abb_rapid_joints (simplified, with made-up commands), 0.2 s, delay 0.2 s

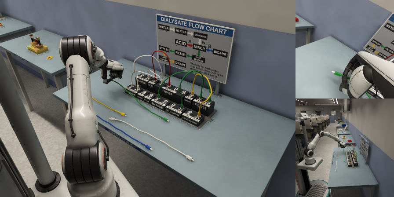R joints -63 39 82 -51 35 69, 459 664 91, -2 15 -99, 94 33 3, 0, tips 25 55 154, 27 75 156, 9 64 89, -14 60 80, -31 60 72. Torso joints 524. Base. Camera -34 -521 836, 44 69 -57, 82 -56 -5
MoveAbsJ [-62.9,39.4,81.8,-51.1,35.4,68.7], v10, fine, tool0;
g_MoveTo 0.0;
Set_thumb [25.1,55.4,154.4];
Set_index [26.8,75.4,156.4];
Set_middle [9.2,64.1,88.8];
Set_ring [-14.3,60.4,79.7];
Set_little [-31.1,59.6,72.3];
Set_torso [524.2];
Set_base [0.0,0.0,0.0];

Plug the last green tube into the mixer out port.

MoveAbsJ [-59.7,27.4,93.5,-59.3,39.9,54.9], v400, fine, tool0;
Set_thumb [27.2,72.9,145.3];
Set_index [29.9,59.3,146.4];
Set_middle [9.2,63.8,89.0];
Set_ring [-14.9,61.2,79.3];
Set_little [-30.1,58.9,72.6];
